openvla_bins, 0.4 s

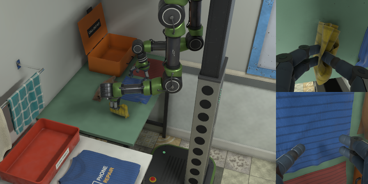R -5 -89 2291, -30 69 66, -89 -45 7, 60, tips 0 -39 146, 12 38 147, -12 38 146. L -121 79 2064, 8 63 77, 33 -75 57, 0, tips 0 7 141, 12 -10 144, -12 -9 144. Base. Camera 1401, 1 -80 -60

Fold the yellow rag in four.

128 128 128 128 128 128 121 128 128 128 128 128 128 128 128 128 121 153 123 148 133 122 0 128 128 128 128 128 128 128 128 128 128 128 128
